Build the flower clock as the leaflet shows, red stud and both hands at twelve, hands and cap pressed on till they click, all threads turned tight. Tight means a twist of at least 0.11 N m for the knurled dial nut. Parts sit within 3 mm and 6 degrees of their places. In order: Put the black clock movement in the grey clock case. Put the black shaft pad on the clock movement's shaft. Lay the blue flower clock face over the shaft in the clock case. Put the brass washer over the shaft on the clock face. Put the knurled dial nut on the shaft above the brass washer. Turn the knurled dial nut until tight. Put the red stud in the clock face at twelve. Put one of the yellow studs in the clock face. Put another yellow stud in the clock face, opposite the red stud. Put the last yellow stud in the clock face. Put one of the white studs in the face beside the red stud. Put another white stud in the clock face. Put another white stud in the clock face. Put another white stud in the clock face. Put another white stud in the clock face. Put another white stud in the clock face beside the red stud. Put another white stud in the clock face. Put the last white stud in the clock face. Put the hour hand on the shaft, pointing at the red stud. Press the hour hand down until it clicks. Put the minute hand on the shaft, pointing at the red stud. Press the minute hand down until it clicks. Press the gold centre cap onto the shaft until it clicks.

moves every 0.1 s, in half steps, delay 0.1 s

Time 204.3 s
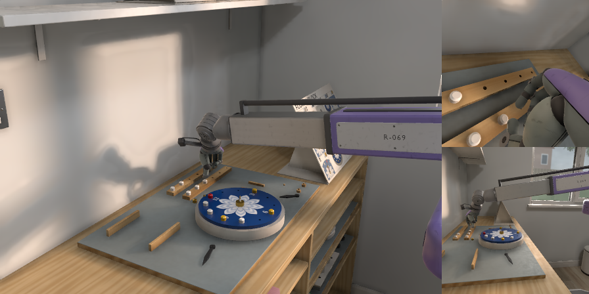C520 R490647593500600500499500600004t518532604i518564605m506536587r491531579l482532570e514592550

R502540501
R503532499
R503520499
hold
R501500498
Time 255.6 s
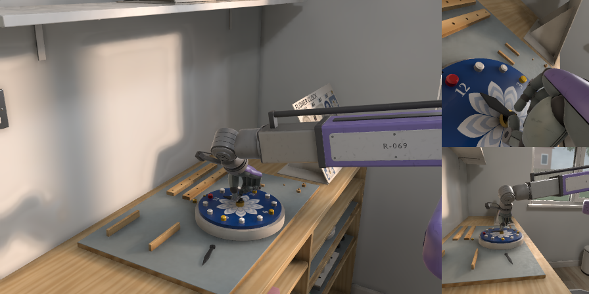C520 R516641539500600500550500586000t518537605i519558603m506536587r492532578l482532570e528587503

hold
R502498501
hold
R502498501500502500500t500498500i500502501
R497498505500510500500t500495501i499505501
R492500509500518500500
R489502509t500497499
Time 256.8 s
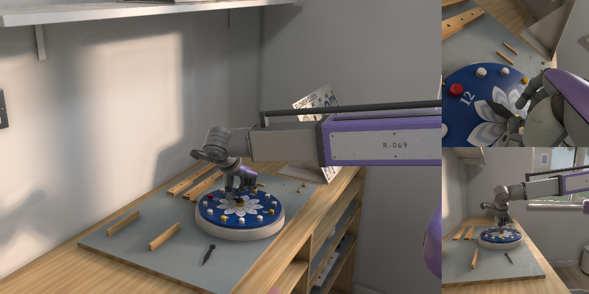C520 R514643541501600500557500582001t518533604i518563604m506536587r492532578l482532570e523588505

R502506501
hold
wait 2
Rt500503500i501497500
Rt500505500i501496499
Ri501496499
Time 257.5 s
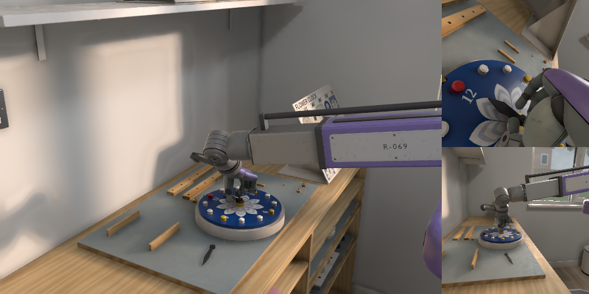C520 R514644541501600500557500582001t518533604i518562604m506536587r492532578l482532570e523589505

Ri500495499
hold
Rt500501500i501496499
Rt500497500i501496499
Rt500500499i500498499m500500499r500499498l501500500
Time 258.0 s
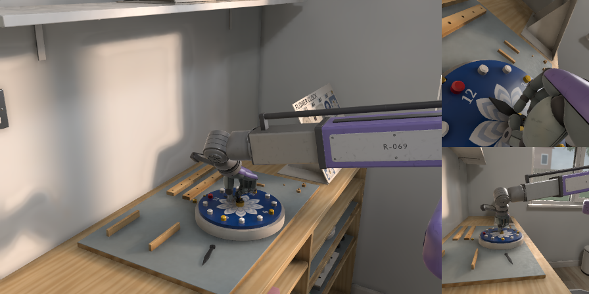C520 R514644541501600500557500582000t518537604i519556603m506536587r492532578l482532570e523589505

Rt500503497i500497498m500498496r500499496l501499496
Ri500499498
R503498499500502500500t501505498i501496498m500498496r500499496l502499496
Rt500504498m500498496r500499496l502500496
Rm501498496r500499496l501500496
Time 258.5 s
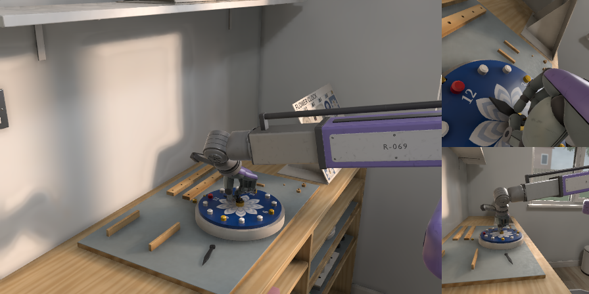C520 R514644541501600500558500582000t518538604i519556603m506534583r492531575l483531566e523589505

Rm501499496r500499496l501499496
R502500501m500499496r500499496l500500497
R500500500500494500500m500499496r500499496l500500497
R500500500500484500500m500500496r500499496
R501498498501484503500
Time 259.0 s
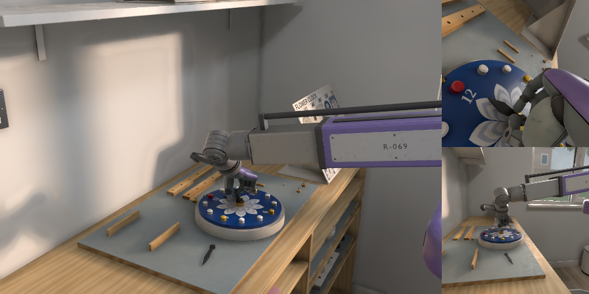C520 R514644541501600500557500582000t518537604i519556604m507532577r492529569l483531560e523589505

R502498501501492503500
R502500501500498500500m500500498r500501498
hold
hold
Rt500502499i500498499r500500499
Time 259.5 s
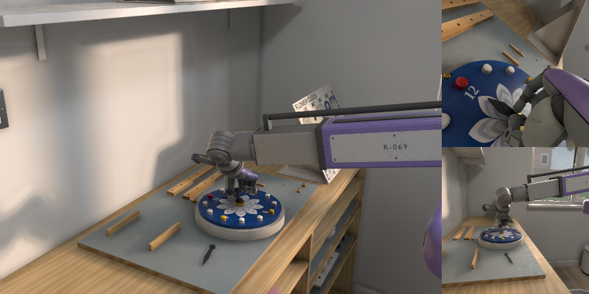C520 R513644541500600500551500586000t518537604i519556604m507532573r492529567l483531559e525589504

Rt500500501i500499500m500500501r500499500
R502492501t500499500i500501500
R502480501
R504474498i500502500m500500501r500500501
R511478495i500502500m500500505r499501505l500499504
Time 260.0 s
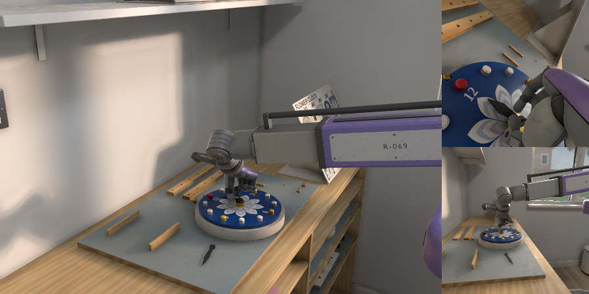C520 R513643541500600500551500586000t518537604i519557604m507532574r492528567l483531559e525588504

R514486493t500501500m499503509r499501506l500499506
R515494491m499503509r499502506l499501509
R512504493m499503507r500502505
R507512497m500501503r500501503
R504514501m500501503r500501502l500501502
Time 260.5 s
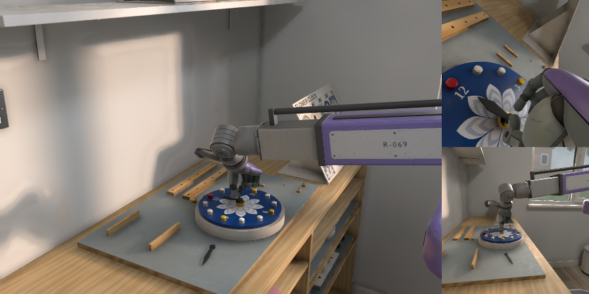C520 R516640539500600500551500586000t518537604i519559604m506535584r491530575l482531567e527585502

R503512499l500501502
R502510501l500501502
R502508501
R502506501
R503504499
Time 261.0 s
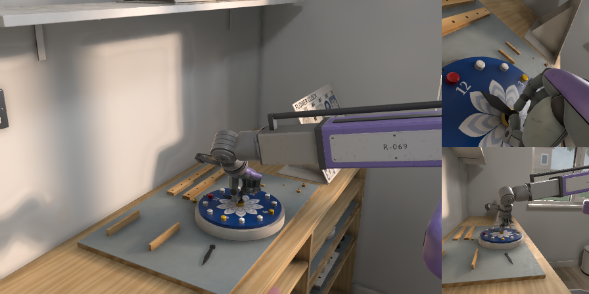C520 R516643539500600500551500586000t518538604i519559604m506536586r491531578l482532570e527588503

R503506499i499500500
hold
Rt500499501i499500501
hold
Rt500499502
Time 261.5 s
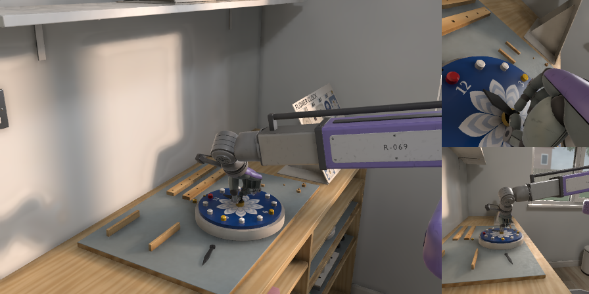C520 R516644539500600500551500586000t518538603i519558603m506536586r491531578l481532570e527588502

R502506501
R502510501i499500502
R502512501
R501514498t499499503
R501514498
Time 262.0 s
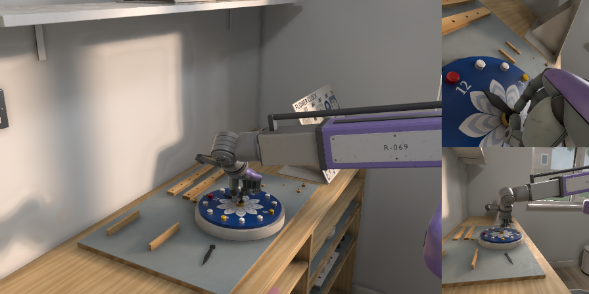C520 R516644539500600501551499586000t518538603i519558603m506536586r491531578l481532570e527589503

Ri499501502
R503512499
R503504499
R503496499t499498503
R503488499i499501502
R503484499i500501500
R502482501t501500500i500500499
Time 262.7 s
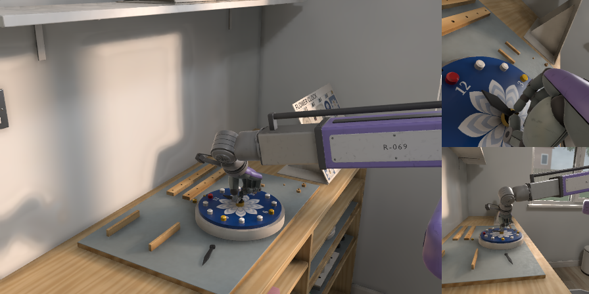C520 R516643539500600500551500586000t517537605i519559605m506536586r491531578l481532570e528588502

R502486501t501501499
Rt501501498
hold
hold
R502494501t500496500i500503500
R502488501t500494500i499506501
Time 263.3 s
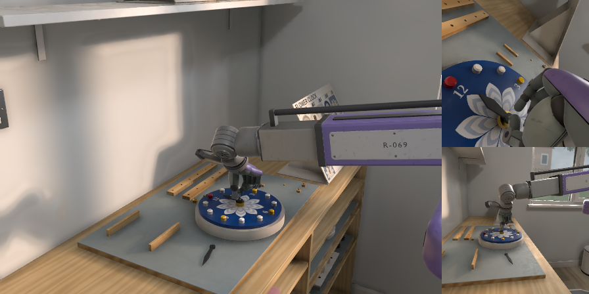C520 R516640539500600500551500586000t518537604i519559604m506536586r491531578l481532570e528586502

R503484499
R501480498500498500500
R497470491500488500500i500501500
R490464479500474500500
R481472456500448500500
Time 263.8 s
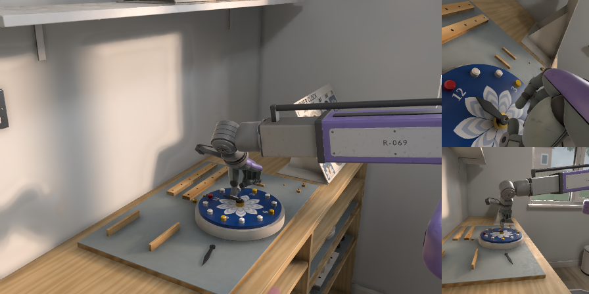C520 R516636538500600500548500588003t518532604i518564605m506536587r491531578l481532570e528582502

R472482436499424502500
R465492422499406502500
R462498415499398502500
R462506413499396502500
R460512411499396502500
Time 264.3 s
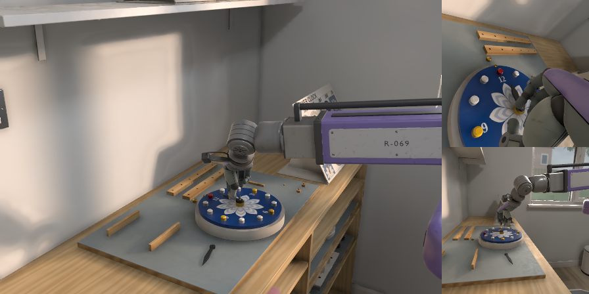C520 R508632522501600500483500598004t518531604i518564605m506536587r491531578l481532570e539578487

R460520411499396502500
R461530414498396503500
R466544425498408503500
R474556442498428503500
R484556466496456502500
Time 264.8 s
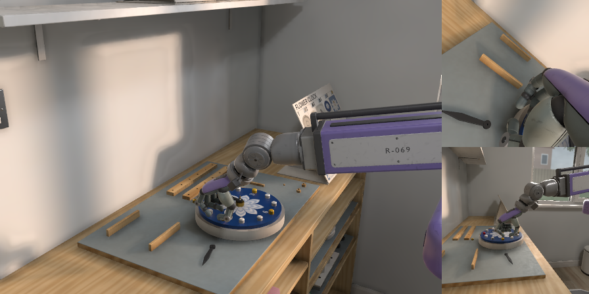C520 R498639500501600501412500548004t518531604i518564605m506536587r491531578l481532570e547583482

R494546487496480502500
R499528497
hold
hold
hold
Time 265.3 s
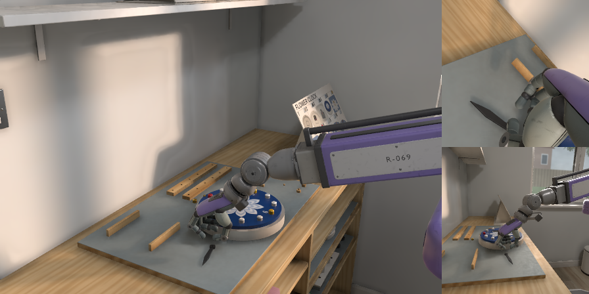C520 R495649496500600500404500528004t518531604i518564605m506536587r491531578l481532570e546591483

R502512501
R503526502
R503534502
R502536501
R502532501
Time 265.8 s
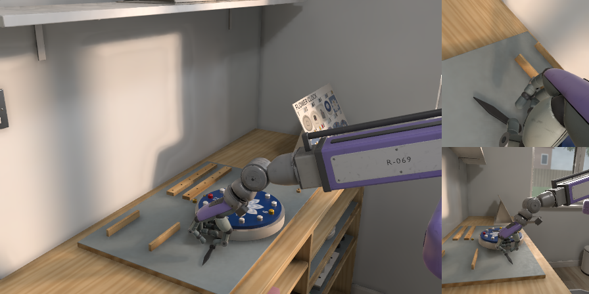C520 R495653496500600500404500529004t518531604i518564605m506536587r491531578l481532570e546595483

R502524501
hold
R502504501
hold
hold
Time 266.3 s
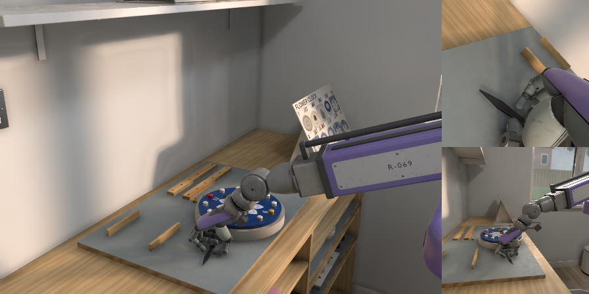C520 R495658496500600500404500529003t518531604i518564604m506536587r491531578l481532570e545599483

Rt500502500i500499501
Rt500505500i500496500
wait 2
Rt500502500i501496500
Ri501496500
Rt500502500i501496500
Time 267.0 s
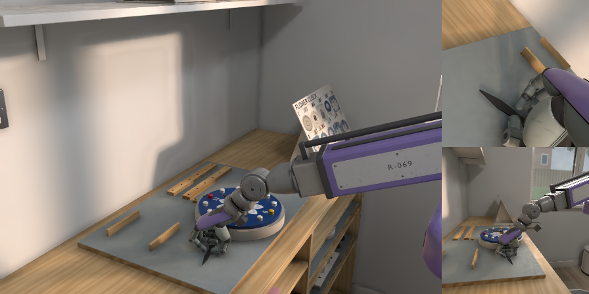C520 R495658496500600500404500529000t518537604i519561604m506536586r491531578l481532570e545600483

Rt500502500i500496499
R503500499t500503500i500496499
Rt500498500i500499500
Rt500500499i500498499m500500498r500499498l501500499
Rt501502498i501497498m500498496r500499496l502499496
Ri501496498m500498496
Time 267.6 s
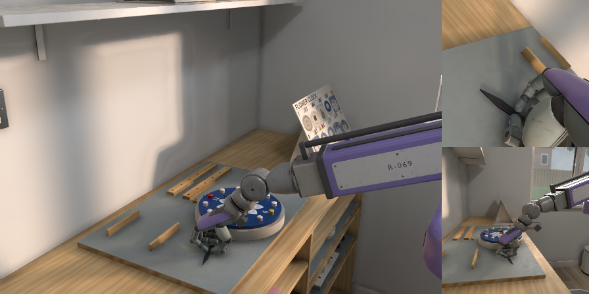C520 R495659496500600500404500529000t518538604i519558603m506536585r491531577l482532569e545600483

Rt500503499m500498496r500499496l502499496
Rm500498496r500499496l501499496
R502494501t500504498m501499496r500499496
R502488501m501499496r500499496l501500497
R502482501i500497499m500499496r500499496l501500497
